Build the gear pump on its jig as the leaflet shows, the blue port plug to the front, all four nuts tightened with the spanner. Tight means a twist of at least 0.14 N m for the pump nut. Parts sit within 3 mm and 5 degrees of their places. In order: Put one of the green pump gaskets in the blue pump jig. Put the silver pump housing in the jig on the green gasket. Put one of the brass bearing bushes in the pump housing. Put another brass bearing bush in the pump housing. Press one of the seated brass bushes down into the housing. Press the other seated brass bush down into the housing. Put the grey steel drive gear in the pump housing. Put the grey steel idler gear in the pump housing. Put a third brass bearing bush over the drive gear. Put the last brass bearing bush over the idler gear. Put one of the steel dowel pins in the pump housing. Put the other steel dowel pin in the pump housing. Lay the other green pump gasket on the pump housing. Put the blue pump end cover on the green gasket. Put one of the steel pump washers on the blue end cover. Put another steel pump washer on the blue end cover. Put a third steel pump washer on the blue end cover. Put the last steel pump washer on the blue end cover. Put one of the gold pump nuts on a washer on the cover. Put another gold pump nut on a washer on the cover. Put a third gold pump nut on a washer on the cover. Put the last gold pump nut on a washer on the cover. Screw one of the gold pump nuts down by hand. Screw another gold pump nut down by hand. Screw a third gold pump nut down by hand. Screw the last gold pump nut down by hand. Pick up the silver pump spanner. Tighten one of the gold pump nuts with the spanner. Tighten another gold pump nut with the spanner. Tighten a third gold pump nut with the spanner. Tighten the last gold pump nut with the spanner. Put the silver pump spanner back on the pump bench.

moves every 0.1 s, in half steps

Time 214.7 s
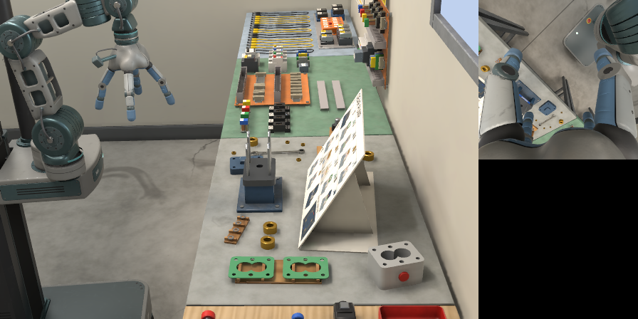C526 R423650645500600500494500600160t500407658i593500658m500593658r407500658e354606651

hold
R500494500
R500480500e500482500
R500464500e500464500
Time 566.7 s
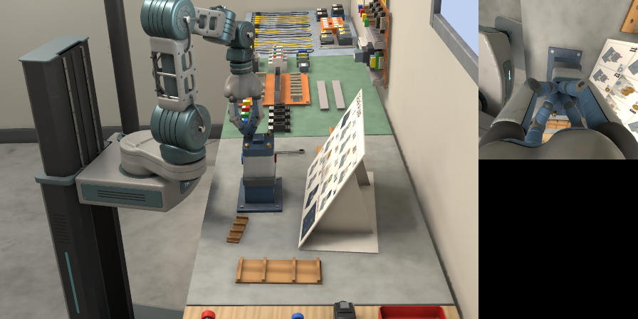C526 R495680662505600493568491427004t500489657i512500658m500512658r489500657e455588611

R499506498505618491500i496500499
R499506498506616493500
R499506498506616493500r504500499e491500508
R499506498506610493500
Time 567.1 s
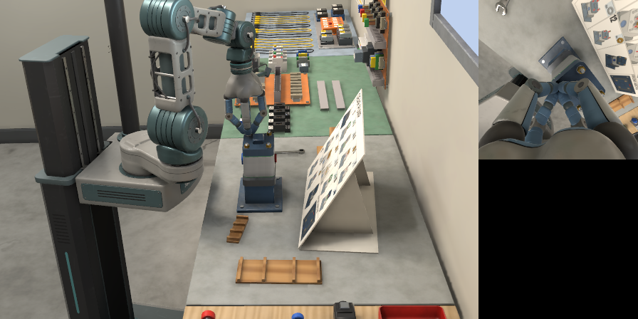C526 R495680662505600493489494401004t500489658i512500658m500512657r489500657e454588612

R499506498504570494500t500501499
R500506500501526497500i496500498r503500499
R499506498500506500500r502500499
Rr501500499
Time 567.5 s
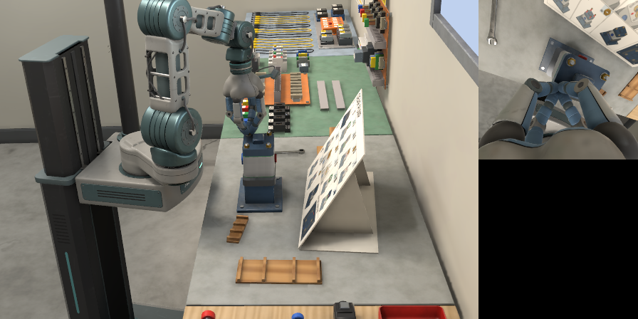C526 R495680662506600493458496409003t500489657i512500658m500511657r490500657e453588612

R500504500499492503500t500501499m500498499
R500494500497452503500
R499482498496408506500m500499500r501500500
R499484498495386509500t500499500i498500499m500501500r499500500
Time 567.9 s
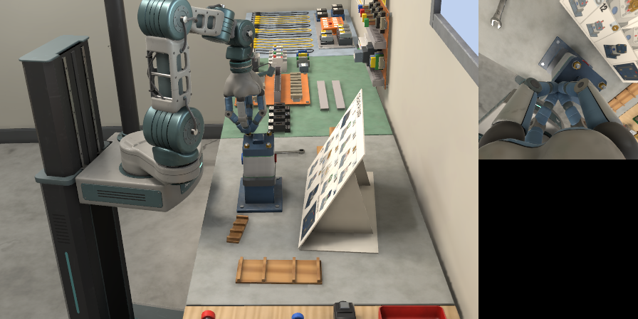C526 R495678661505600493492494401004t500488657i511500658m500511657r489500657e453588611

R500492500493382509500i500500499m500501500r498500500
R501500502492380508500m500501500r499500500
R500500500494380507500t500501500
R500500500495382509500i499500500
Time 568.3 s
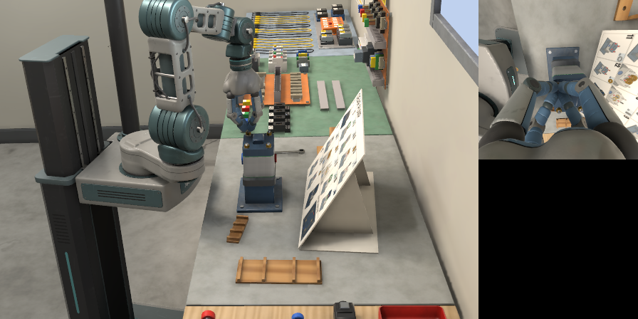C526 R495677662505600493572491431007t500487658i512500657m500513657r487500657e454588610

R502500499493382509500
R502500499492382508500
R500500500492382508500
R498500501493382509500
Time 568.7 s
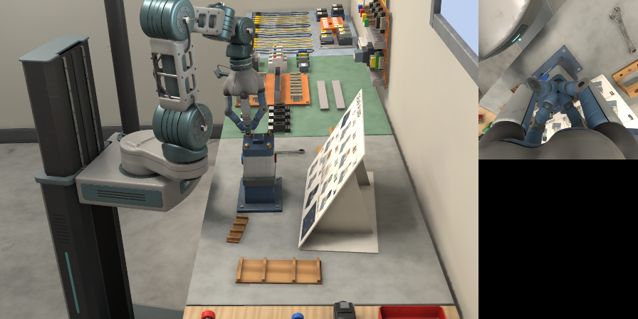C526 R495677661505600493599496512007t500487658i512500658m500513657r487500657e454588609

R500500500493380509500
R500500500494380507500
R500500500494382507500
R500500500493382509500
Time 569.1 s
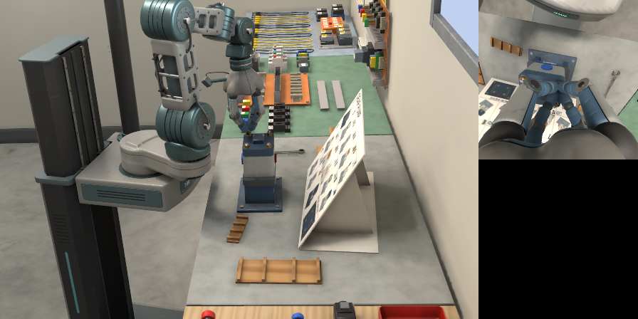C526 R495677661505600493554503584007t500487658i512500658m500513657r487500657e455588609

R500500500493382509500
R500500500494382507500
R500500500494382507500
R500500500492382508500
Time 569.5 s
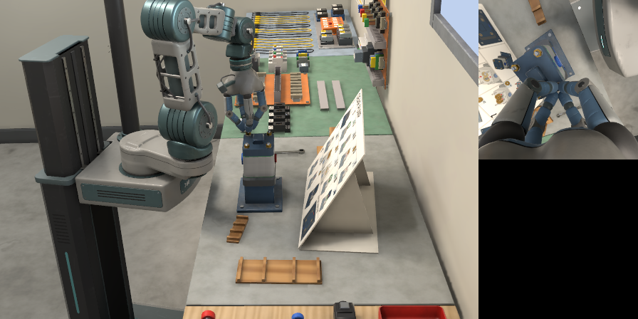C526 R495677661505600493469508595007t500487658i512500658m500513657r487500657e455589609

R500500500492380508500
R500500500495380509500
R500500500495382509500
R500500500494382507500
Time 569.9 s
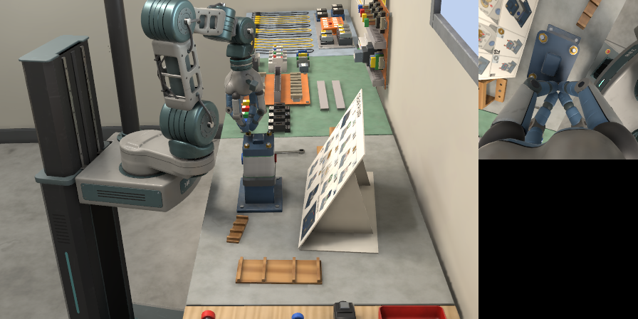C526 R495677661505600493407507536007t500487658i512500658m500513657r487500657e455589609

R500502500492382508500
R500508500492382508500
R500514500494396507500
R500516500499476503500
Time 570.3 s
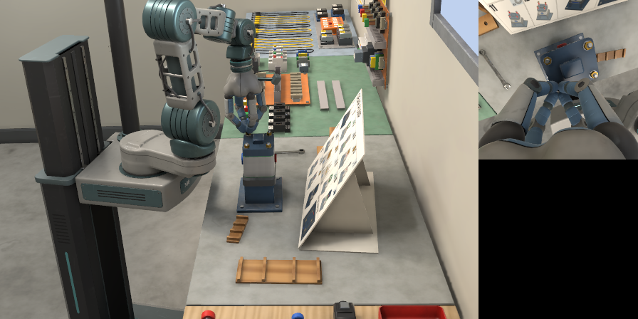C526 R495679662505600493411501455007t500487658i512500658m500513657r487500657e456589609

R500514500505562496500
R500508500505604491500
R499504498505612491500m500499500r501500500
R500506500506612493500i498500499
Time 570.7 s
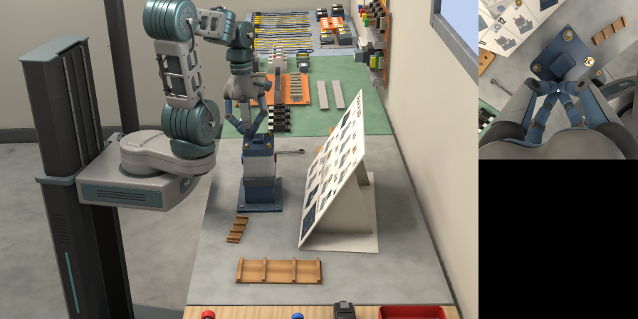C526 R495680662505600493401506513007t500487658i513500658m500513658r487500657e456589610

R500504500506612493500t500502500m500498500r502500500
R500504500506614493500m500497500
R500506500506614493500t500503499r503500500
R499506498505612491500i497500498m500497499
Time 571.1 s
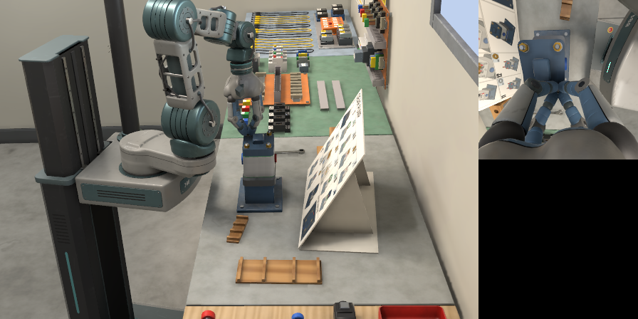C526 R495680662505600493443509582006t500487658i513500658m500512658r487500658e456589610

R499506498505612491500i497500499r503500499
R500506500506614493500i497500499e496496506
R500506500506614493500r504500498
R499506498506612493500t500503498i496500498m500497498
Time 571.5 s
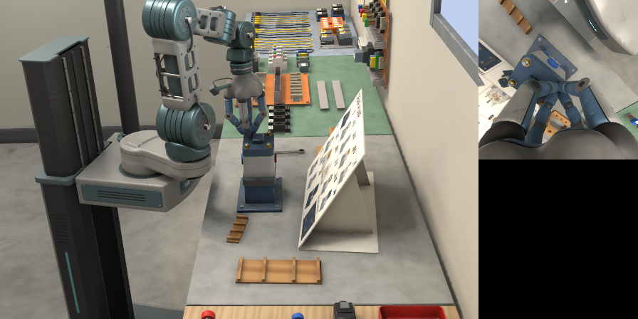C526 R495680662505600493523506597006t500488658i512500658m500512658r487500658e456588610

R500506500506612493500r504500498
R499506498508612492500m500496498
R499506498508612492500i496500499r504500498
R500506500506614493500
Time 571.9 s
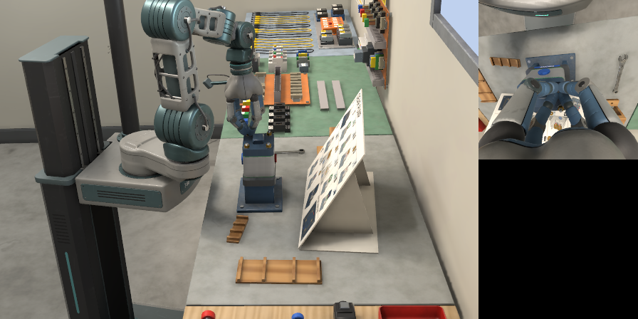C526 R495680661505600493587499550005t500489657i512500657m500512658r488500658e455588610

R500506500506614493500
R500506500506612493500r505500498
R500506500506612493500
R500506500506614493500r505500497
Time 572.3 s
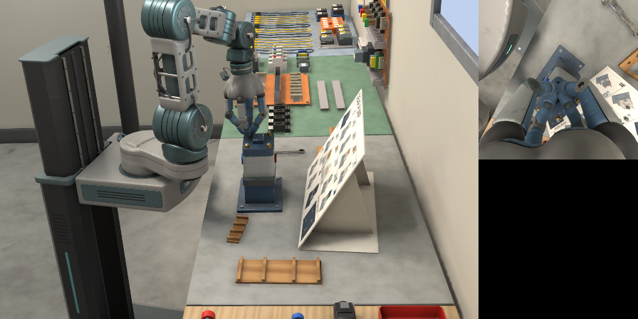C526 R495680662505600493595493470005t500489657i512500658m500512658r488500658e455588611

R499506498505614491500i496500498m500495497
R499506498505612491500
R500506500506612493500t500502500m500495498e492498508
R500506500506612493500
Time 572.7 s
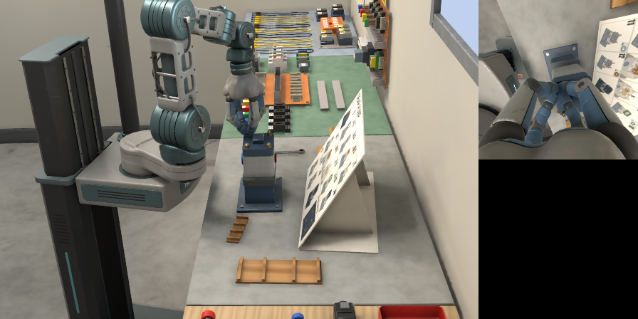C526 R495680662505600493542491409004t500489657i512500657m500512657r489500657e454588611

R499506498505614491500
R500506500505614491500
R499506498506606493500r503500499
R499506498505566496500
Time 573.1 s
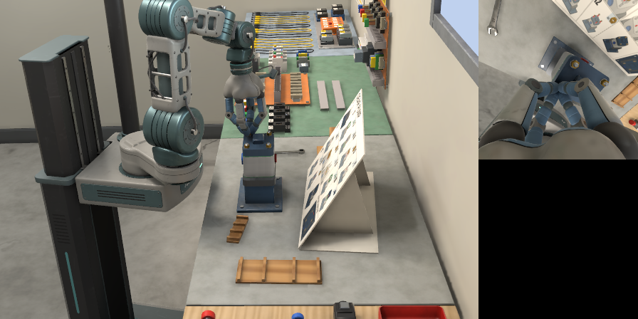C526 R495680662505600493462495407003t500489658i512500657m500511657r490500656e453588612

R500506500502526499500t500501499
Rr502500499
Rt500500499r501500499
R499504498500492500500m500497498r501500500
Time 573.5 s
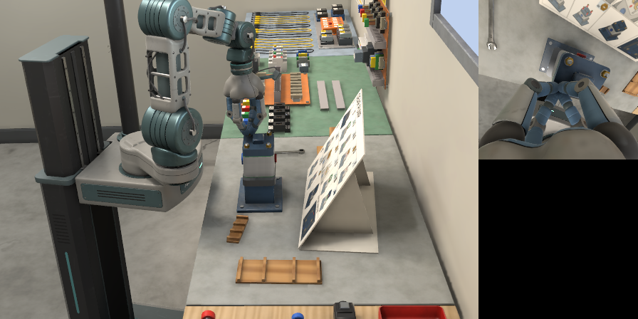C526 R495680662505600493452496412004t500489657i512500657m500511657r489500657e453588612

R500492500497454503500i496500498
R500480500496412506500t500501500r501500500
R500482500494392507500i498500499m500499500r500500501
R500492500494390507500t500500501i499500500m500501501r499500500
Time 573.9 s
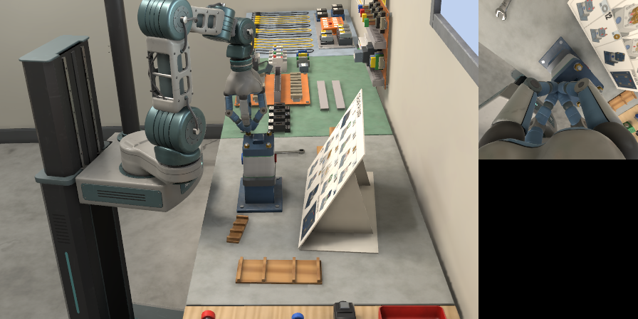C526 R495677661505600493504493400004t500488658i512500657m500511657r489500658e453588610

R500500500494388507500i499500500m500501501r499500500
R500500500495388509500t500501500i499500500m500501500
R500500500492388508500t500501499
R500500500492388508500i499500499
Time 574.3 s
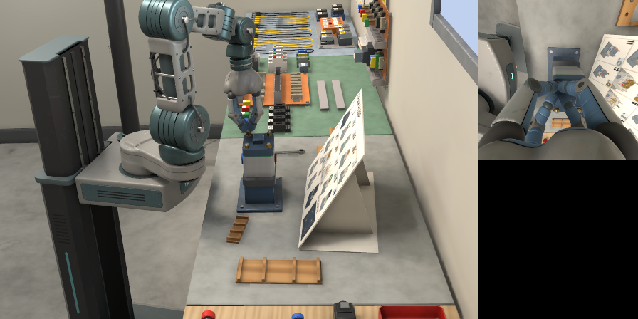C526 R495677661505600493577492436006t500487658i512500658m500513658r487500658e454588610

R500500500494390507500
R500500500495390509500
R500500500495388509500
R500500500492388508500r501500500
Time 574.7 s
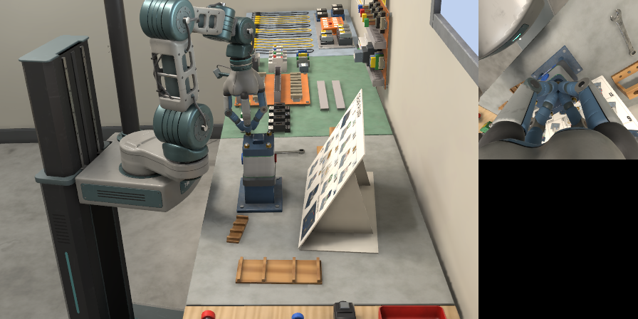C526 R495677661505600493599496513007t500487658i512500658m500513658r487500658e454588609

R500500500494388507500
R500500500494388507500
R500500500494388507500
R500500500492390508500
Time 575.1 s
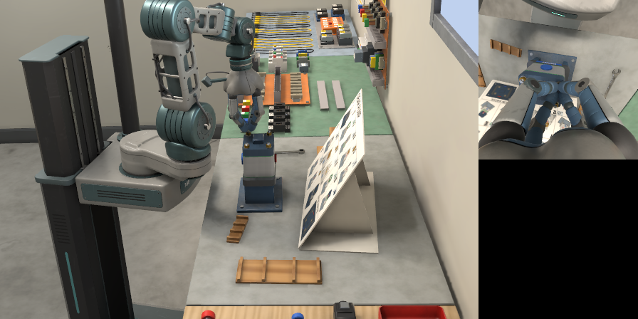C526 R495677661505600494557502582007t500487658i512500658m500513658r488500658e455588609

R500500500492390508500
R500500500494388507500
R500500500495388509500
R500500500492388508500
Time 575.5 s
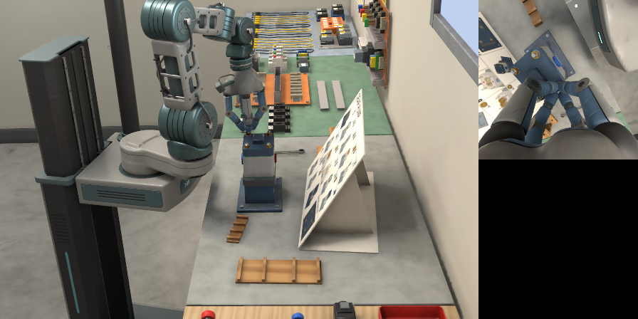C526 R495677661505600493478508597007t500487658i512500658m500513658r488500658e455589609

R500500500494388507500
R498500501494390507500
R500500500494390507500
R500500500494388507500
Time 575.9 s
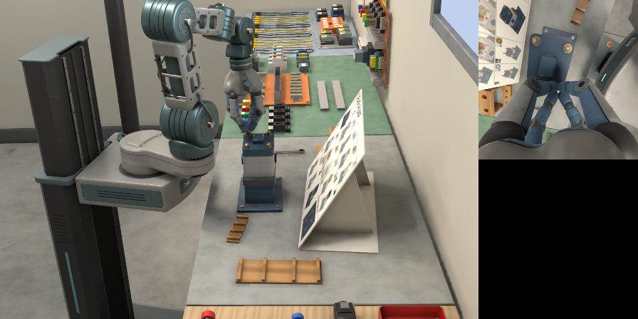C526 R495677661505600493413508549007t500487658i512500658m500513658r488500658e455589609

R500500500494388507500
R500502500494388507500
R500508500492388508500
R500516500494404507500
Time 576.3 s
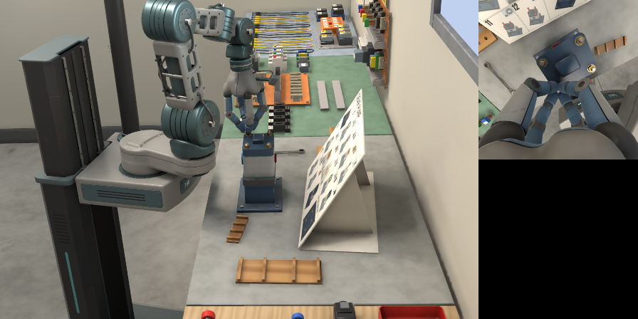C526 R495678661505600493405503468007t500487658i512500658m500513658r488500658e455589609

R500518500499480503500
R499514498505564496500
R500508500505604491500
R500506500505612491500m500499500
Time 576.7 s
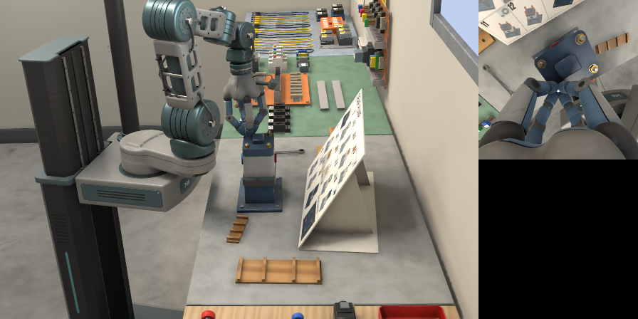C526 R495680662506600493400505492007t500488658i513500658m500513658r487500658e456589610

R500506500506614493500t500501500r501500499
R499504498506614493500t500502500i498500500m500498500r502500499
R499504498506612493500m500497499
R500504500506612493500
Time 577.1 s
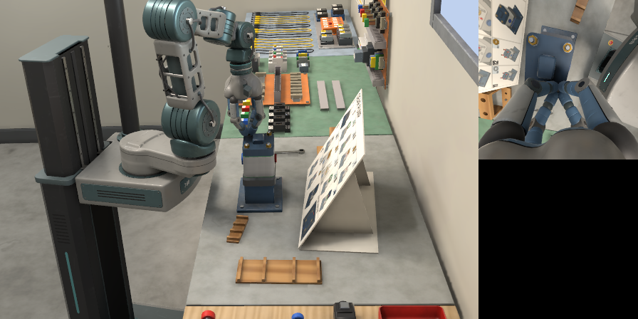C526 R495680662505600493427509568006t500488658i513500658m500513658r487500658e456589610

R499506498506614493500t500502499i497500499m500497499
R499506498506614493500r503500499e497494508
R500504500506612493500
R499504498506612493500t500503499
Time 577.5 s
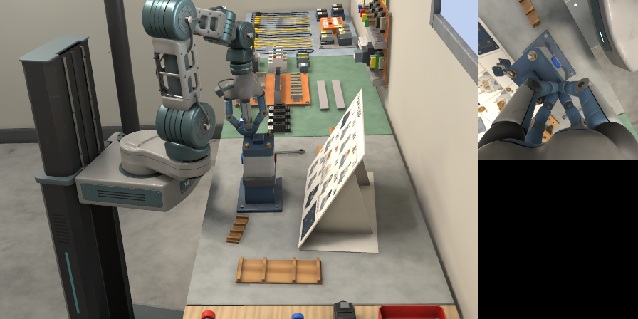C526 R495680661505600493501507600006t500488658i512500658m500513658r487500658e455588610

R500506500506614493500i497500498m500496498
R500506500506614493500t500503499r504500499
R499506498506612493500t500503498
R500504500506612493500i497500499m500496498r504500498
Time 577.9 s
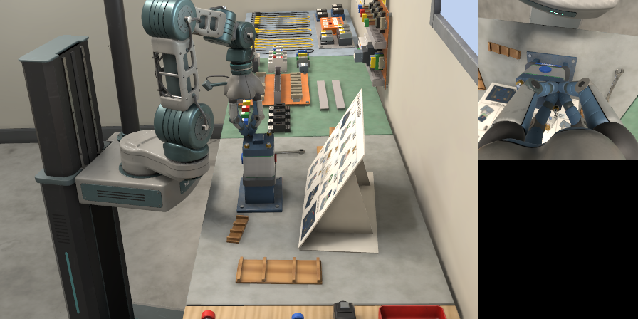C526 R495680661505600493574501567005t500489658i512500657m500513658r488500658e455588611

R500504500505614491500
R500504500505614491500m500495498
R500504500508612492500t500502499m500495498r504500498
R499504498508612492500m500495497
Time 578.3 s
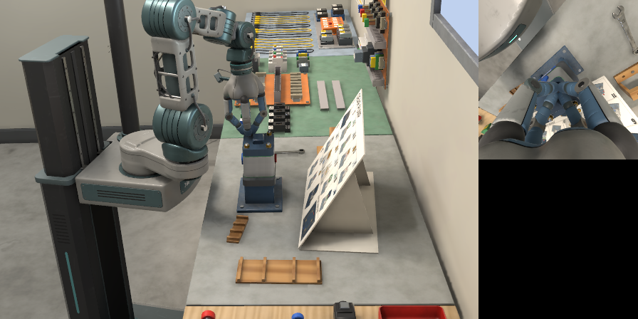C526 R495680662505600493599494491004t500489657i512500658m500512658r488500658e455588611

R499504498506614493500i497500499
R500506500506614493500
R500504500505614491500r504500498
R499504498505612491500t500501500
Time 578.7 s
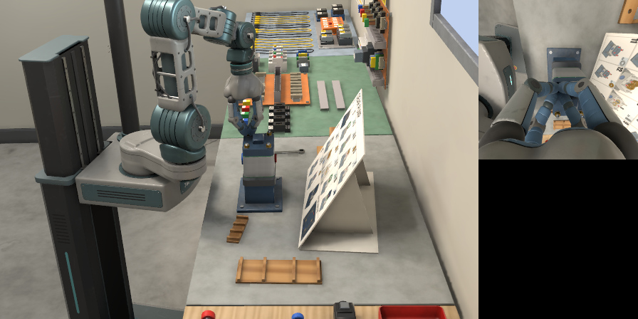C526 R495680662505600493560491420004t500489657i512500658m500512657r488500657e455588611

R500504500506612493500m500495498
R500504500506614493500i496500498e490502507
R499504498505614491500
R497504499505606491500
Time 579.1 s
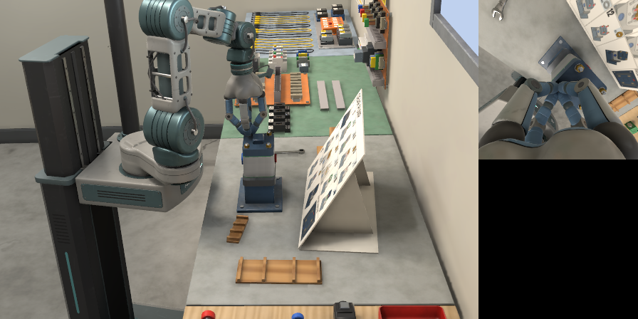C526 R495680661505600493481494402003t500489657i512500658m500511657r489500657e453588612

R500506500505566496500
R500504500502526499500
Rt500501500r502500499
Rm500497499
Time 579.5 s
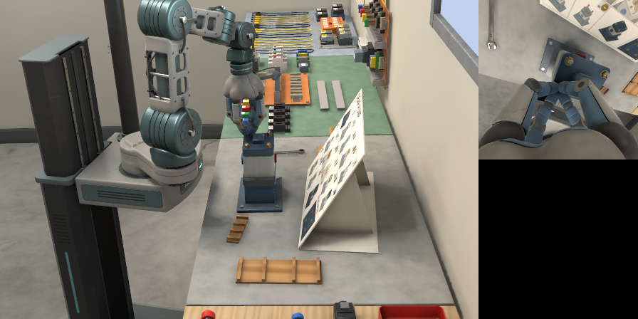C526 R495680662505600493453496412003t500489657i512500658m500511657r489500657e453588612

R500502500500492500500
R500490500497452503500
R500480500494408507500t500501499r501500499
R500482500494386507500t500500499i498500499m500499499r499500500
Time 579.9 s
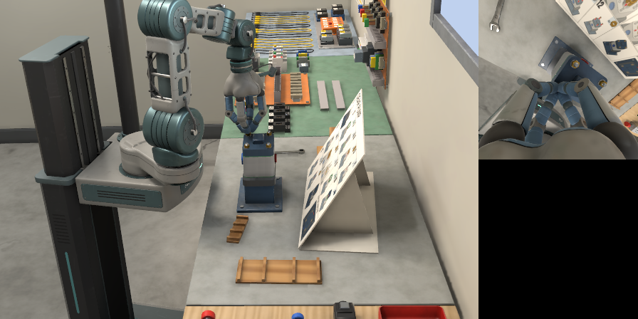C526 R495678662505600493486494401003t500488658i511500657m500511657r489500657e453588611

R500492500495382509500i499500500m500501500
R500498500493382509500i500500499m500501500r499500500
R500500500492382508500t500501500i499500500
R500500500494382507500i499500500
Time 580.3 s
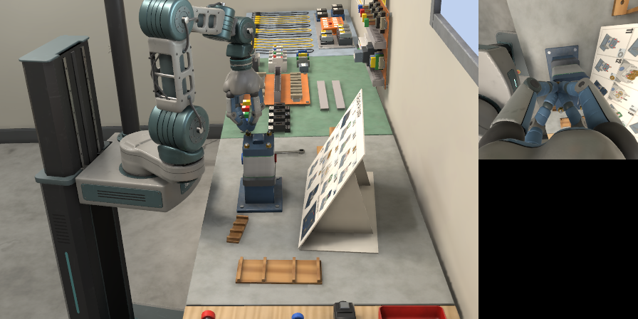C526 R495677662505600493567491427006t500487658i512500658m500513658r487500657e454588610

R500500500495382509500i499500500
R500502500493382509500
R500500500492382508500
R500500500494382507500
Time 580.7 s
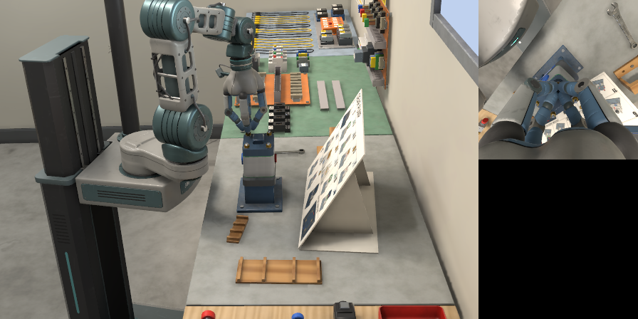C526 R495677662505600493600495505006t500487658i512500658m500513658r487500657e454588609

R499500498495382509500
R500500500493382509500
R500500500492382508500
R500500500492382508500
